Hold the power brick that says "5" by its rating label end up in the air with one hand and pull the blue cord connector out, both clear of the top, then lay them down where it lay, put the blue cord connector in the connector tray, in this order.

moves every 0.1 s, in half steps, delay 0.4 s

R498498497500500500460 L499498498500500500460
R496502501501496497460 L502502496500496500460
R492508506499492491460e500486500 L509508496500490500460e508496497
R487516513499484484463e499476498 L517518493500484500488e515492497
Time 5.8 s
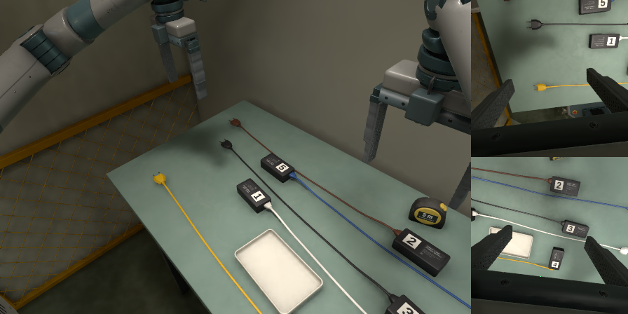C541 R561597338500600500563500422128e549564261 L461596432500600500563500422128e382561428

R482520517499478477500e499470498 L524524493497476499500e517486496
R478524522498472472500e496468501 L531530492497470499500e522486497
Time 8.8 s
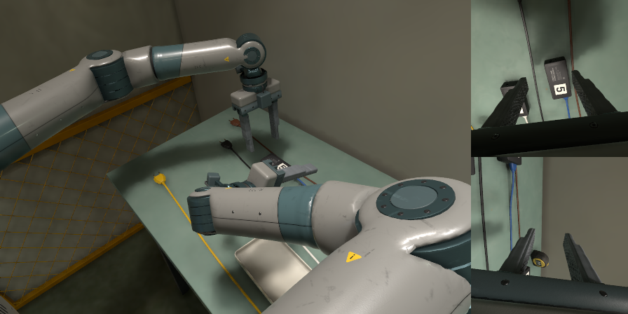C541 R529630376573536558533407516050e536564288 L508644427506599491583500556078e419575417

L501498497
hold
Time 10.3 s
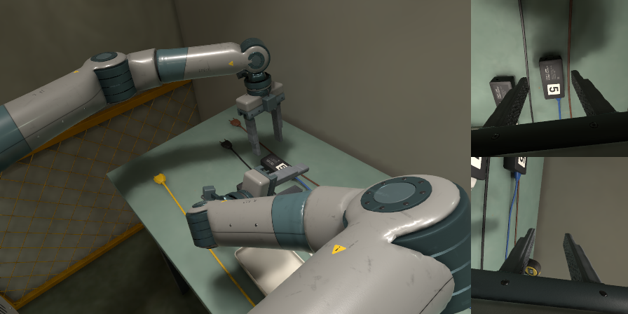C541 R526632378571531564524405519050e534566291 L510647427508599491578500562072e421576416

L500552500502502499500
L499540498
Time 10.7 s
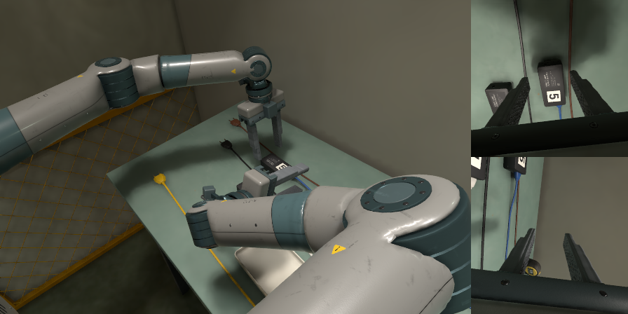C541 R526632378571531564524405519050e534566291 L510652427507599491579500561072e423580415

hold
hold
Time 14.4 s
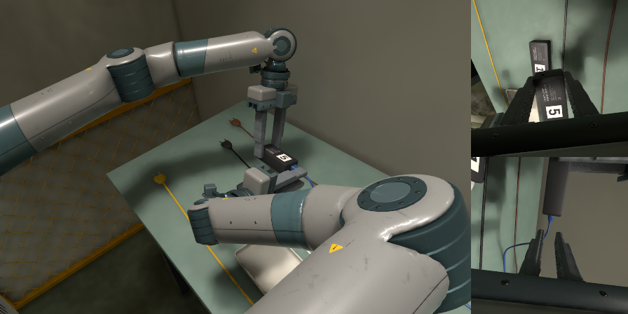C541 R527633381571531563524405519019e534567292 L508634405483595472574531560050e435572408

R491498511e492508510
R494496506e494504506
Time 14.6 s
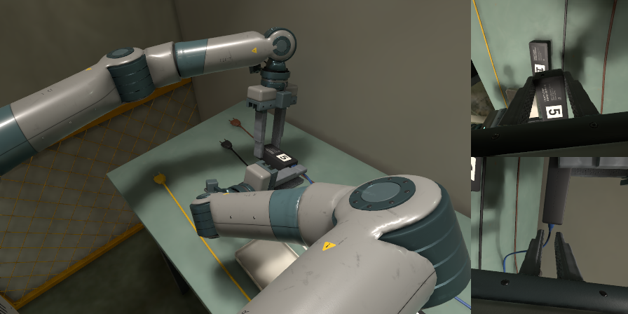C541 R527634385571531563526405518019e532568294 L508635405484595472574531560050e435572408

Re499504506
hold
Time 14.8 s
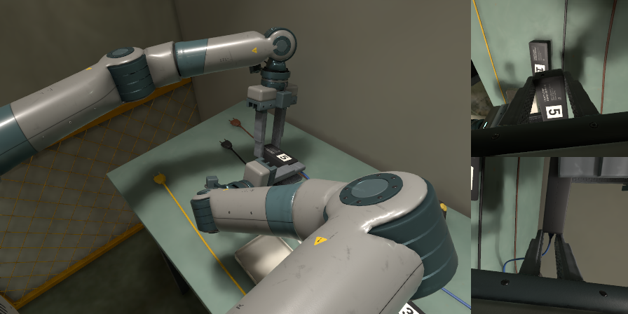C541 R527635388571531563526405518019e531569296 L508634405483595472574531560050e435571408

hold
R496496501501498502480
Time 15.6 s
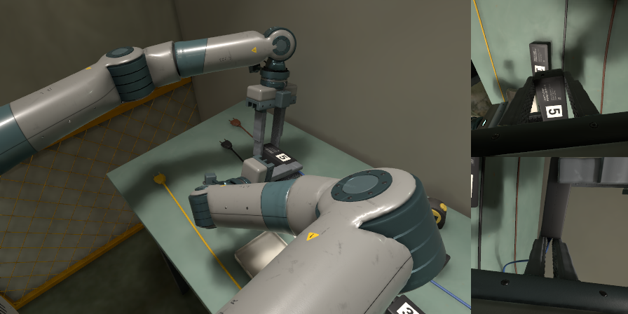C541 R526635389572532562526405518011e530569297 L508634406483595472574531560050e435571408

R505496489
R507496486
R511498483
R511498483
R509498485
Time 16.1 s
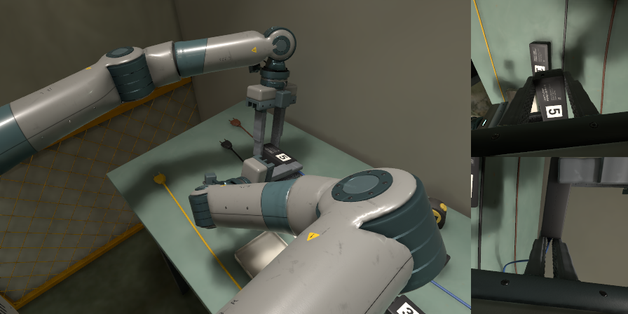C541 R526635389571532562526405518011e530569297 L508634406483595472574531560050e435571408

R510498486
R512498485
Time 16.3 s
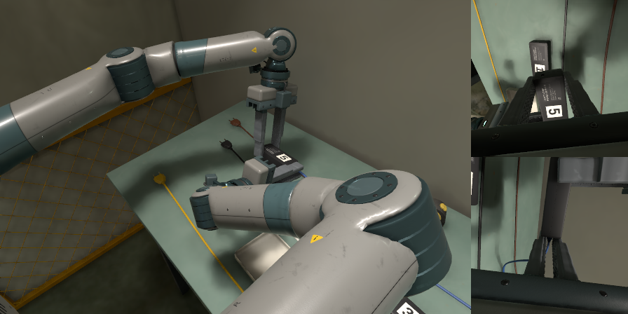C541 R526635389571532563526405518011e531569296 L508634405484595472574531560050e435571408

R512500485
R513500484
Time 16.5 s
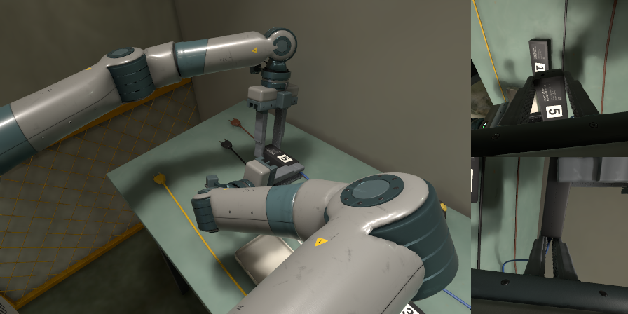C541 R527635388570532564526405518011e531569295 L509634404484594471574531560050e435571408

R512500482
R514500481
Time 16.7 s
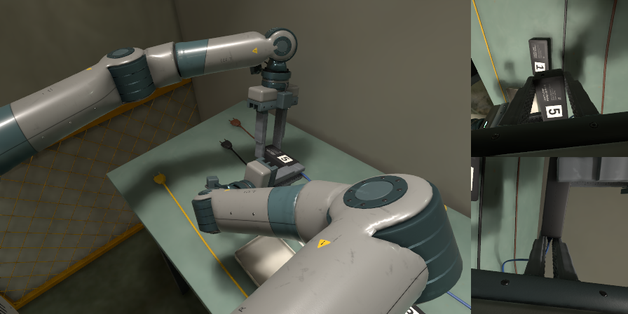C541 R527635387570532564526405518011e532569294 L509634404484594471574531559050e435572408

R516500480499506498500
R516500480
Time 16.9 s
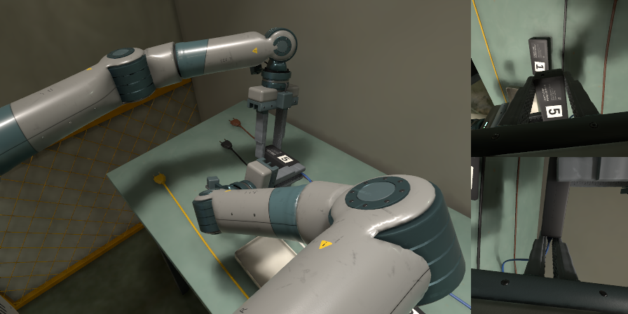C541 R527635387570531564526405518011e532569294 L509634404484594471574531559050e435572408

R517500479
R520500475e506496491
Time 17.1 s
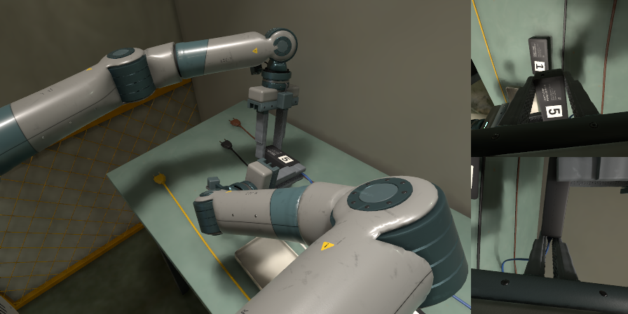C541 R527635387569531565526405518011e532569293 L509634403484594471575531559050e435572408

R520500475
R513498480
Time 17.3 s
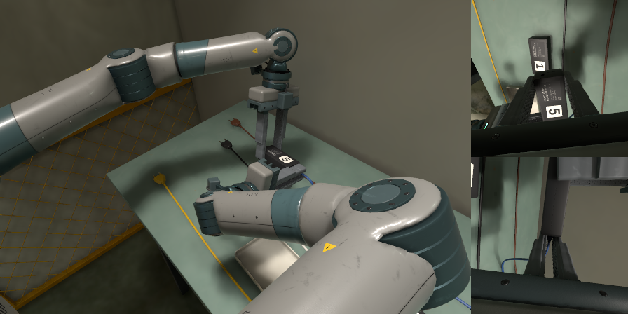C541 R528635387569531565526405518011e533569293 L509634403484594470575531559050e435572408

hold
hold
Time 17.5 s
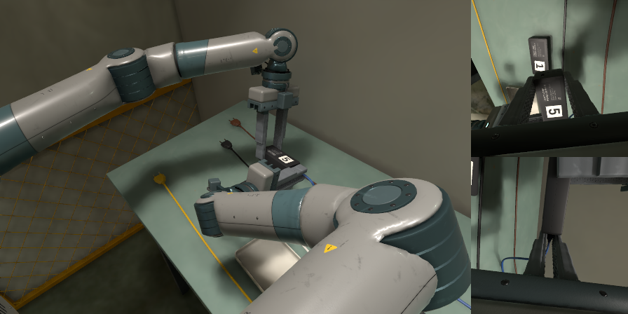C541 R528635386570531564526405518011e533569293 L509634404484594471575531559050e435572408

hold
hold
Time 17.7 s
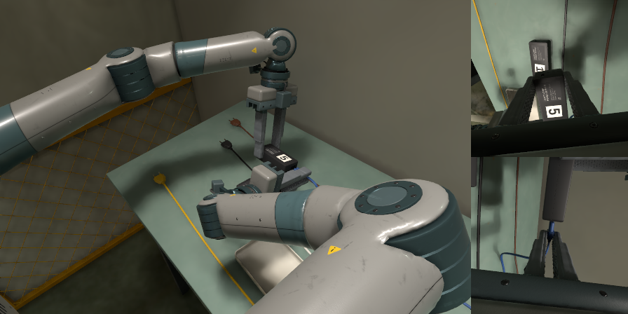C541 R530635384571531563526405518011e534568292 L508635405484595472574531560050e435571408

hold
hold
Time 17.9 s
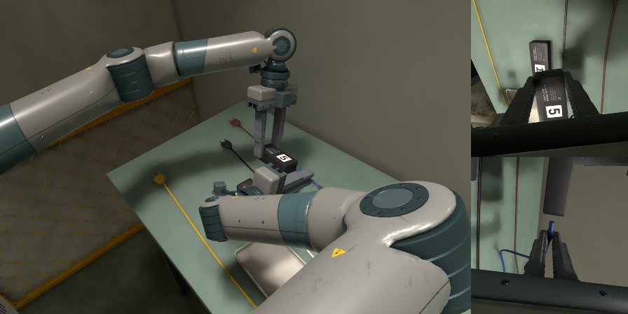C541 R531635382571531563526405518011e535568291 L508635405484595472574531560050e435571408

hold
R498498497
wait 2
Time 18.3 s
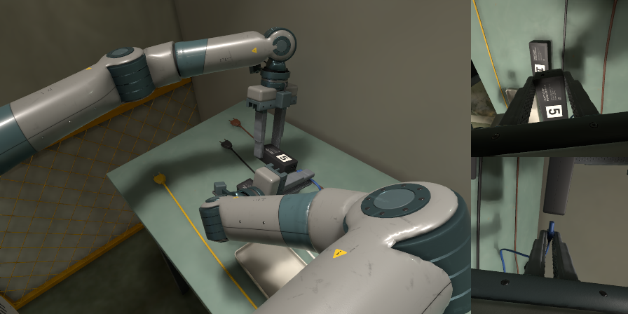C541 R531635382571531563526405518011e535568290 L508635405484595472574531560050e435571408

hold
R498502501495498503500 L499500503501500497500
R499506506488496508500 L499504510502500496500
R501510512480494513500 L499510517504500495500
R501514516474492519500 L501514523506500494500
R502518518469492523500 L503518529506502491500
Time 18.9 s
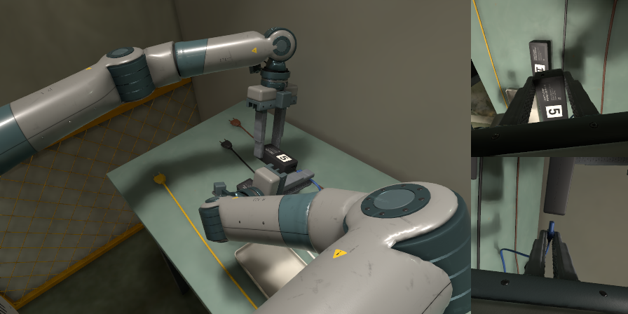C541 R531635382571531563526405518011e535568290 L508635405484595472574531560050e435571408

R500518519468490524500e499458496 L504520536507502488500
R499520517466490525500 L504524543508502487500
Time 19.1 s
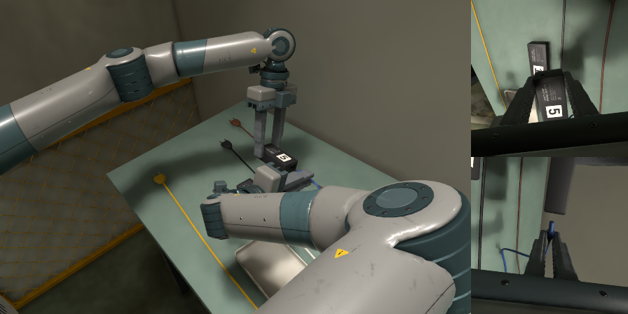C541 R531636383570536562528407522011e535567290 L508635406485595473574529560050e435572408

R498518518466490525500 L503528548510502486500
R498518516466490525500 L503530548512502485500
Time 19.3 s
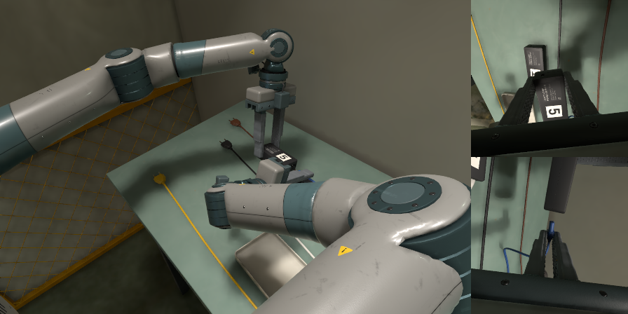C541 R531638384567542561531409528011e535565290 L508636408486595474575528560050e434572409

R498518516466490525500 L505532547512502485500
R498518516466488525500 L504532543510502486500
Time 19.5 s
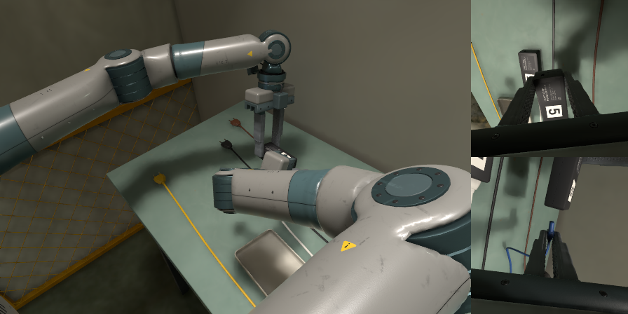C541 R532640386561555557538417540011e535561289 L509639412489597476576523560050e433573409

R498518516466490525500 L503534541508502487500
R497518514466490525500 L502538532508502487500
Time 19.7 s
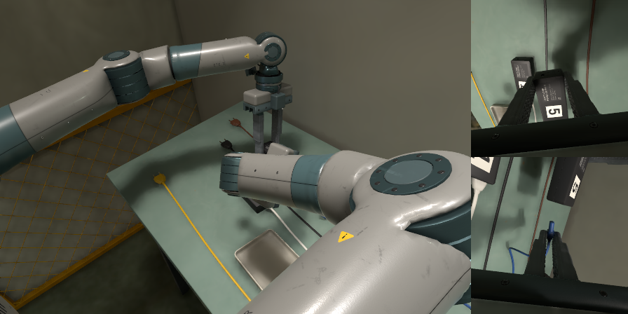C541 R532642388555565552542424550011e535558289 L509642417493598479577518561050e431574411

R497518514468490524500e475514535 L502540525508502490500
R496520512468490524500e472522540 L501540516506500491500
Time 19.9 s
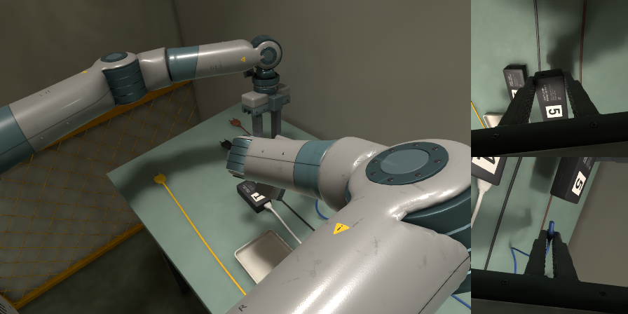C541 R532644390548574546546434559011e534555290 L510645421497599483578512561050e429575412

R498520511468490524500 L502540506506500494500
R497524509466490525500 L501538502504500495500
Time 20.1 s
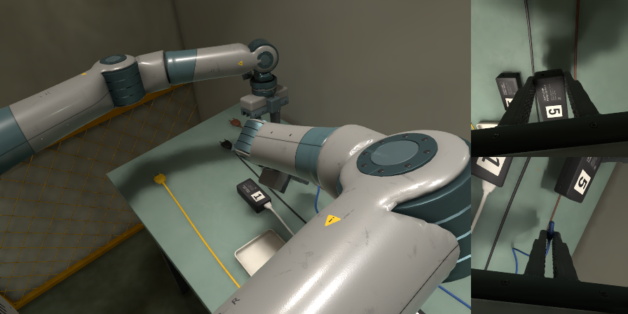C541 R532646391541582539548444567011e532554292 L510648425501599485579508560050e427577413

R497530507465488523500 L501534497502500496500
R495542503467488522500 L499528498
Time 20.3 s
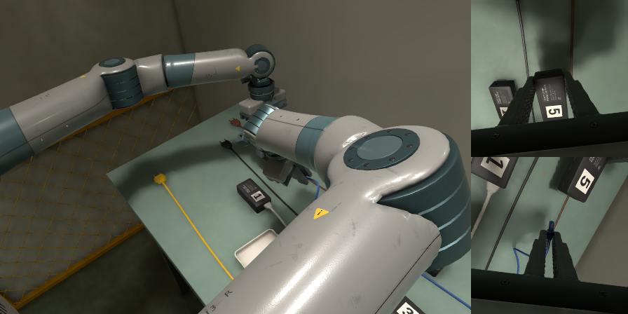C541 R532647392536587533550452573011e530555295 L510651427503599487580505560050e425579414

R493552500468490521500 L499520498501500497500
R492556496474492519500 L499514498
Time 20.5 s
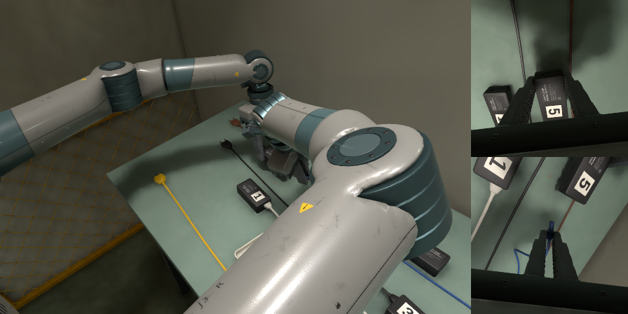C541 R532649394527594523550467580011e528556298 L511656428506599489580502560050e424581414

R494552492480494513500 L498510497
R497540492488496508500 L499508496
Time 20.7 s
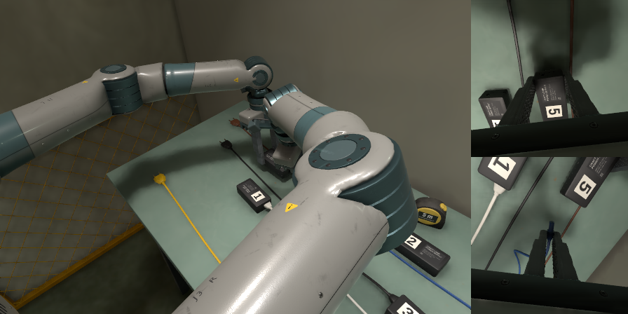C541 R532652395521597515550476583011e524561303 L511659428506599490580501560050e424583414

R497528492494498502521 L499506496500500500522
R498514494
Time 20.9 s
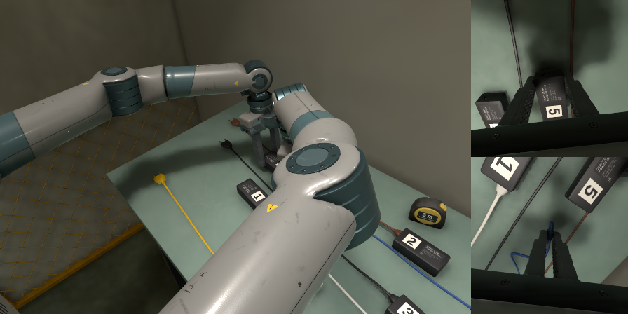C541 R531657395512599503548491587011e519568308 L511662428507599490580500560050e423584414

R499504496502500499500
hold
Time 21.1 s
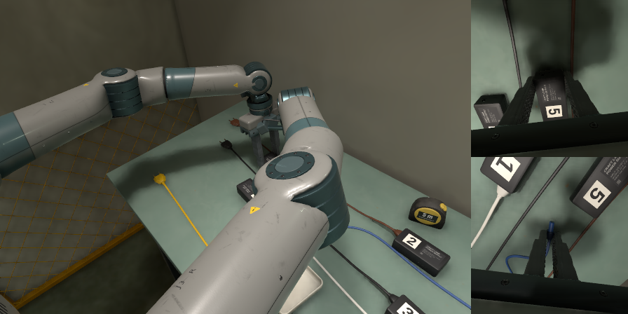C541 R530662395507600498547499588011e513575313 L511663428507599490580500560050e423585414

R499498496
hold
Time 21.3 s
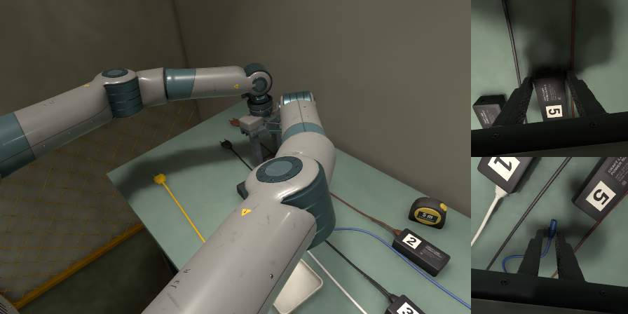C541 R530665395506600496546501589032e510578315 L511664428507599490580500560072e423585414

hold
hold
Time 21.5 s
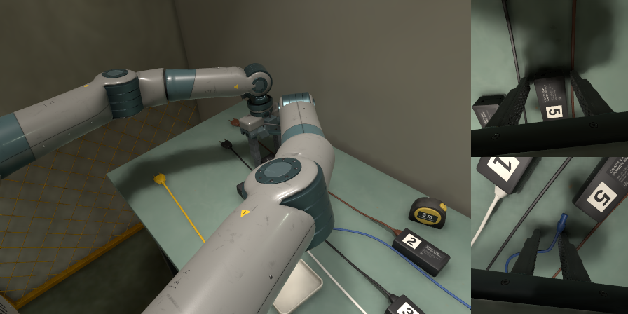C541 R530665395507600496546500589032e510579315 L511664428507599490580500560072e423585414

hold
hold
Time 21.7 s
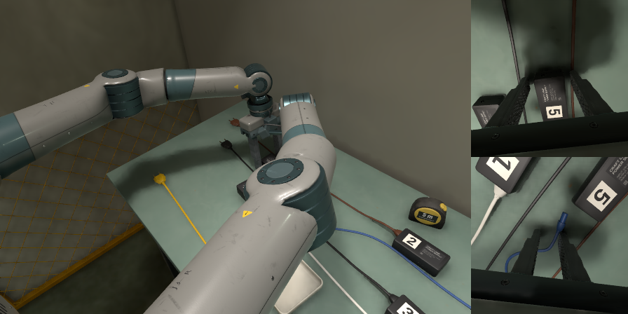C541 R530665395507600497546500589032e510579315 L511664428507599490580500560072e423585414

hold
R498496494
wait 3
R499490496 L498482497
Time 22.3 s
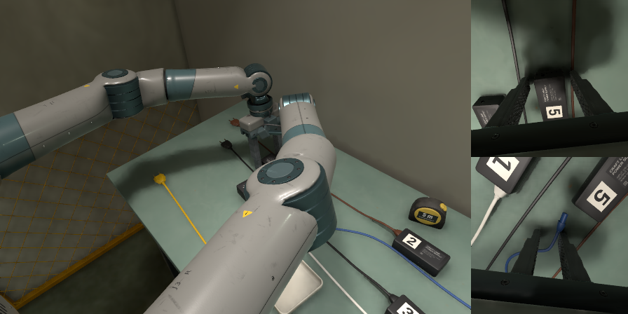C541 R530665395507600497546500589032e510578315 L511664428507599490580500560072e423585414

R498480494 L496464498
R498468494 L493438500
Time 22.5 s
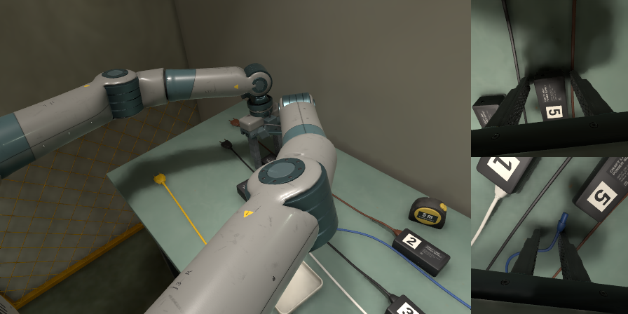C541 R530665395507600497546500589032e510578314 L511664428507599490580500560072e423585414

R497458495500500500533 L487422502
R490452499501500502500 L471412507
R483450504503500505500e496476508 L454412511
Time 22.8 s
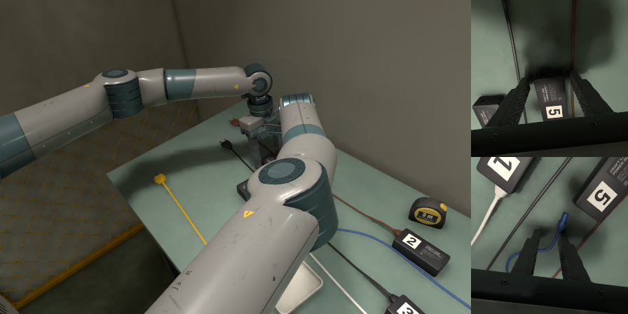C541 R530665395507600497546500589032e511578314 L511663428507599490580500560072e423585414

R477454508506500508500e496476508 L439420514
R473460510506500508500 L435430514
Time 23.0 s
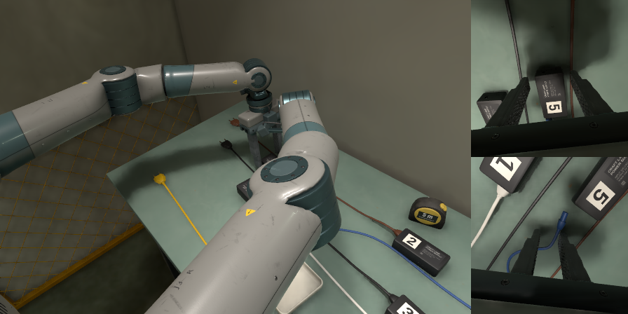C541 R530663394507600497546500589032e511577314 L510659428507599490580500560072e422583415

R474470508504500509500 L444444510
R480478506503500508500 L459460508
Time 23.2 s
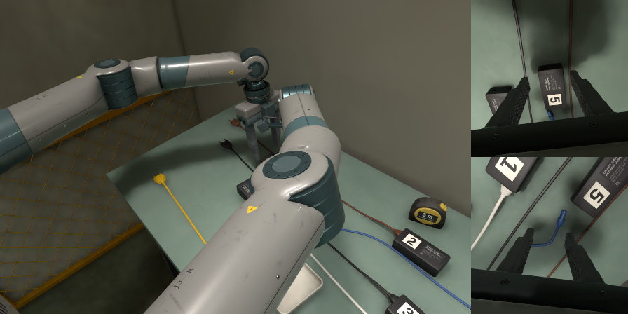C541 R530659395507600497546500589065e512574314 L509652429507599490580500560072e420579417

R487488502 L478476503
L490490499
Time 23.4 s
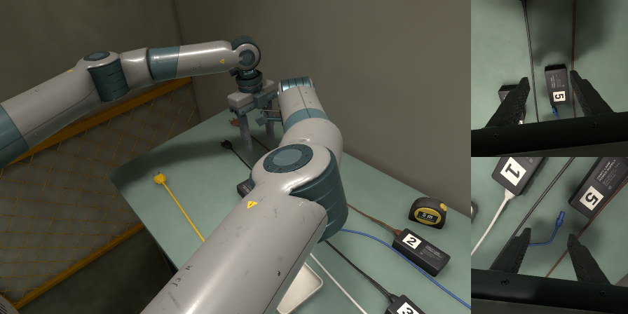C541 R529656395505600498546500589065e512571313 L505646430508599490580500560072e415575419

hold
hold
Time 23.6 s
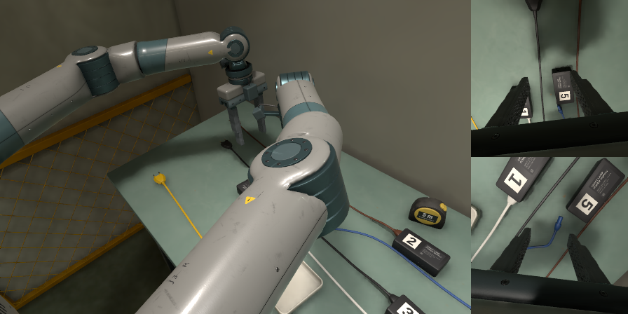C541 R526652397502600499546500589065e512569313 L498639432508599490580500560072e409573422

R499504498502504499466
R499510503504510499500
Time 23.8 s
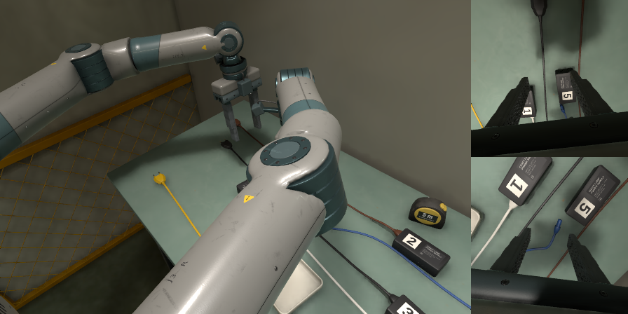C541 R525651397500600500546500589065e512569314 L496637432508599490580500560072e407572423

R501522509508518497500
R502530513509526496500
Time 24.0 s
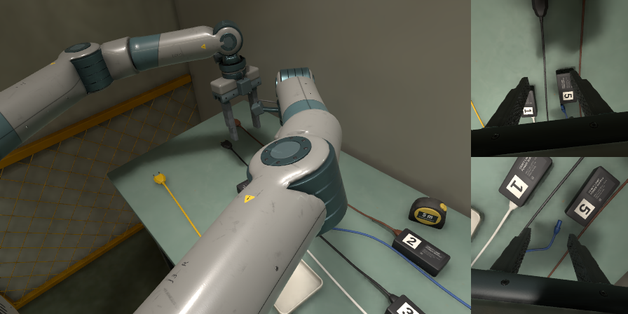C541 R524651398500600500546500589065e512569314 L495636432507599490580500560072e406571423

R501536516509528496500
R500538514509526496500
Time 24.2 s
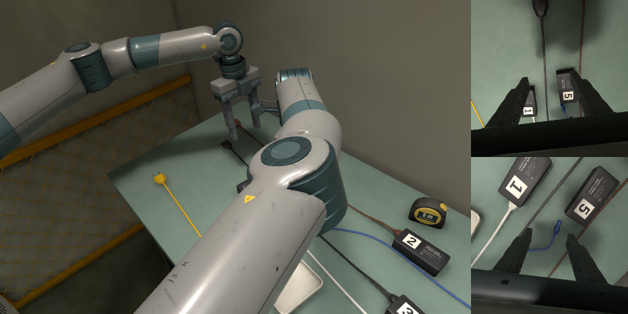C541 R524651398500600500547500588061e512569314 L495636432507599490580500560072e406571423

R501538509508520497500
R499536503
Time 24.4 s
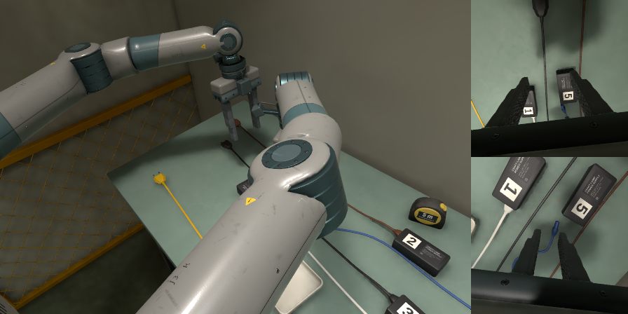C541 R524653399501600502552498585031e512570314 L495636432507599490580500560072e406571423

R502532499
R498528497
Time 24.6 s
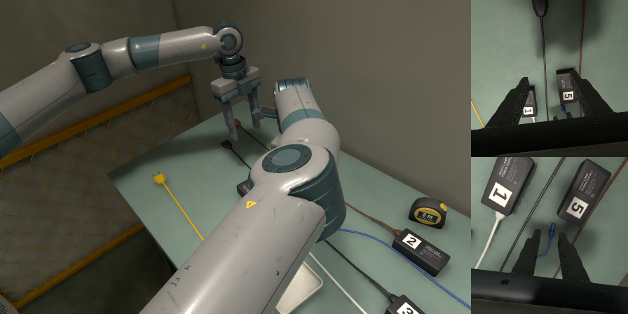C541 R525656400502600505558495581031e512572314 L495637432507599490580500560072e406571423

R498516497
R498506497
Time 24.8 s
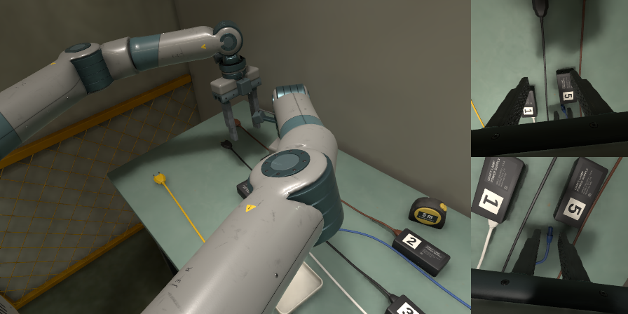C541 R524660402503600507564493577031e512574314 L495637432507599490580500560072e406571423

hold
R499498496500502500469
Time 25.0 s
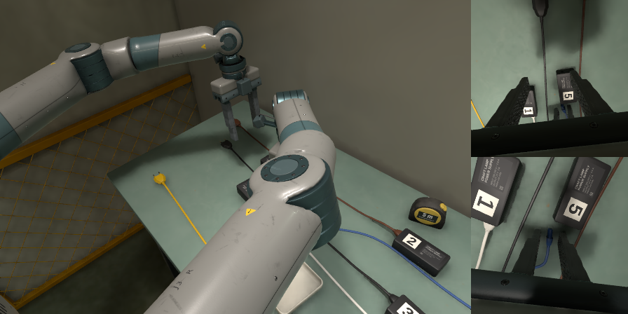C541 R525664402503600507565492576031e511577314 L495637432507599490580500560072e406571423

hold
hold
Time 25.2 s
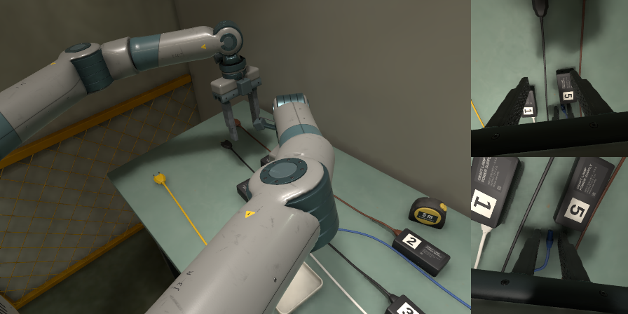C541 R525665402503600507565492576031e511578314 L495637432507599490580500560072e407571423

hold
hold
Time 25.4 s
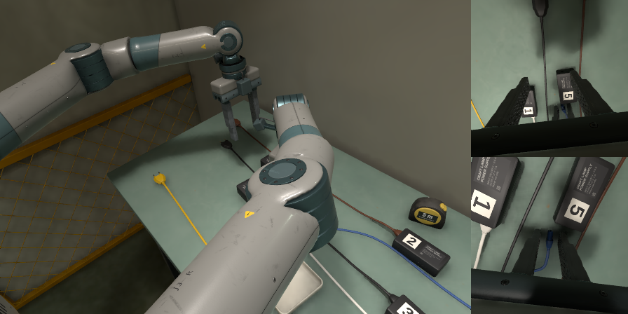C541 R525665402503600508565492576031e511578314 L495637432507599490580500560072e407571423

hold
R498476494500496500500
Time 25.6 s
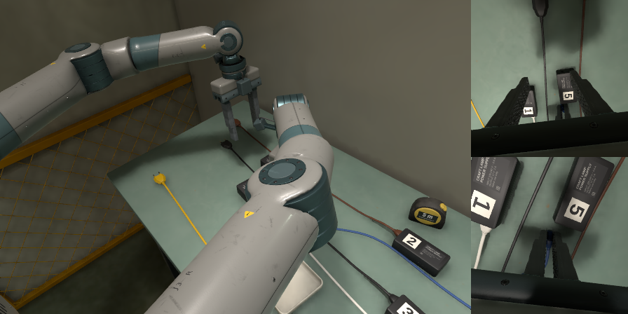C541 R525665402503600507566492575011e511578314 L495637432507599490580500560072e406571423

R497454492500494500500
R493428476500488500500e529446483
R487420456498482501500
R480438422497476502500
R470464397497474502500
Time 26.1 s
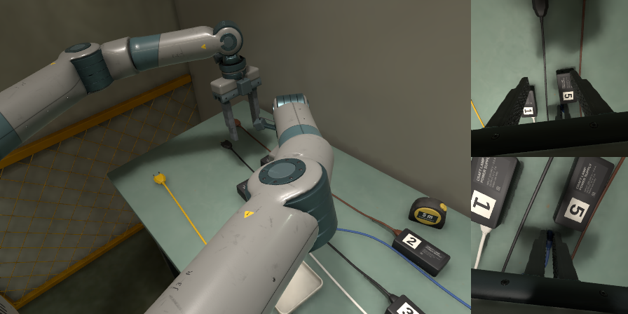C541 R525665402503600507565492575011e511578314 L495637432507599490580500560072e406571423

R465488379495474503500
R464496370494472502500e570466413
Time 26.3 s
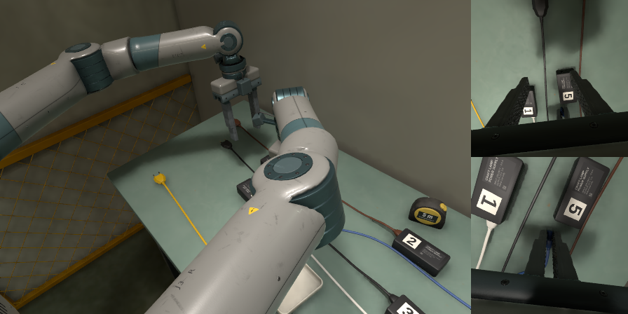C541 R524659401503600507563492577011e513574313 L495637433507599490580500560072e406572423

R462498367494472502500e562470413
R461498365494470502500e555472416
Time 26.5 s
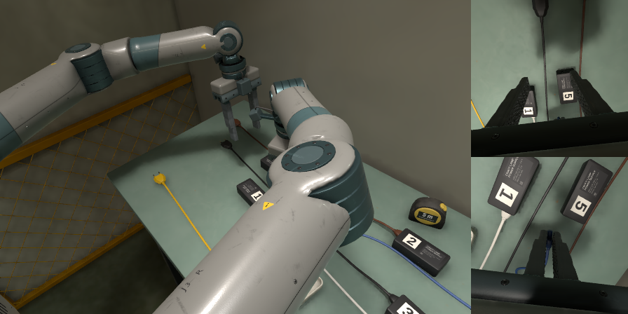C541 R523653396503600507557492581011e520567307 L495637432507599490580500560072e406572423

R460500363495470503500e550480416
R461502365495470503500
